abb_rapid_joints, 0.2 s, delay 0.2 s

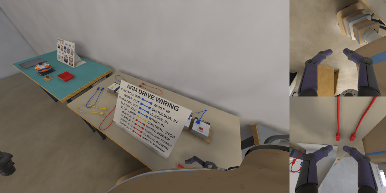R joints 8 71 -120 130 53 -16 -75, 102 -256 875, 47 44 -77, -69 73 0, 26, tips 0 -22 146, 0 21 146. L joints 143 40 -102 131 -84 58 -110, 213 262 1236, -22 3 -98, -30 -95 4, 28, tips 0 23 146, 0 -22 147. Torso joints 617. Base. Head -18 46. Camera 90 -26 1487, 66 -21 -72, -31 -95 0
T_ROB_R: MoveAbsJ [8.0,71.5,-120.1,129.8,53.5,-16.1,-74.9], vmax, fine, tool0;
T_ROB_R: g_MoveTo 26.3;
T_ROB_R: Set_thumb [0.0,-21.6,145.8];
T_ROB_R: Set_index [0.0,21.2,146.4];
T_ROB_L: MoveAbsJ [143.3,40.2,-102.4,130.9,-83.7,57.6,-110.1], vmax, fine, tool0;
T_ROB_L: g_MoveTo 28.1;
T_ROB_L: Set_thumb [0.0,22.7,146.1];
T_ROB_L: Set_index [0.0,-21.9,146.6];
Set_torso [616.9];
Set_base [0.0,0.0,0.0];
Set_head [-18.0,46.1];

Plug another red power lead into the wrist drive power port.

T_ROB_R: MoveAbsJ [8.7,69.1,-119.2,125.8,52.1,-16.1,-72.0], vmax, fine, tool0;
T_ROB_R: g_MoveTo 26.2;
T_ROB_L: g_MoveTo 28.9;
T_ROB_L: Set_thumb [0.0,23.5,146.4];
T_ROB_L: Set_index [0.0,-22.3,146.9];
